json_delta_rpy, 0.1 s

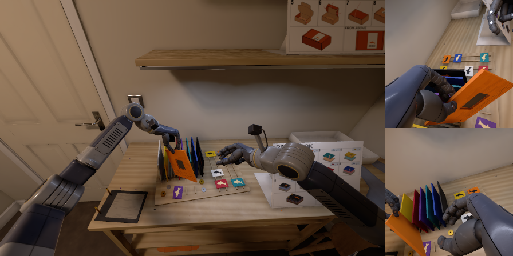R 462 -157 275, 20 74 -64, 90 -41 -18, 28, tips 15 25 125, 24 69 126, 6 68 125, -10 40 67, -21 39 60. L 564 19 242, -26 -17 -95, -56 83 1, 1, tips 15 -38 124, 23 -54 125, 6 -54 125, -10 -43 56, -22 -41 51. Base. Camera 122 -11 665, 82 -9 -57, -11 -99 0

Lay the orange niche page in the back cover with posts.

{"right": {"position": {"x": 0.7, "y": 1.2, "z": 0.2}, "rotation": {"roll": 0.3, "pitch": 0.2, "yaw": -0.4}, "grip": 0.29}, "left": {"position": {"x": -5.2, "y": -2.9, "z": -1.0}, "rotation": {"roll": -0.6, "pitch": 1.9, "yaw": 3.6}, "grip": 0.00}}
